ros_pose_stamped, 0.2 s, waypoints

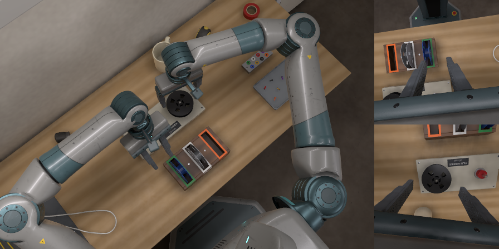R 554 -169 143, 0 0 -100, 20 98 0, 108. L 423 3 174, -38 -1 -93, -3 100 0, 47. Base. Camera 219 76 1265, 21 -17 -96, -63 -78 0
right_pose: {position: {x: 0.5540, y: -0.1694, z: 0.1433}, orientation: {x: -0.100, y: -0.995, z: 0.000, w: 0.000}}
right_gripper: {position: 0.1079}
left_pose: {position: {x: 0.4230, y: 0.0031, z: 0.1736}, orientation: {x: 0.017, y: -0.981, z: 0.001, w: 0.192}}
left_gripper: {position: 0.0466}
base: {forward: 0.0000, left: 0.0000, turn_left: 0.000}

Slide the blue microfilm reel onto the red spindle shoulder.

right_pose: {position: {x: 0.5540, y: -0.1696, z: 0.1430}, orientation: {x: -0.100, y: -0.995, z: 0.000, w: 0.000}}
left_pose: {position: {x: 0.4117, y: -0.0291, z: 0.1373}, orientation: {x: 0.016, y: -0.979, z: 0.002, w: 0.205}}
base: {forward: 0.0000, left: 0.0001, turn_left: 0.000}
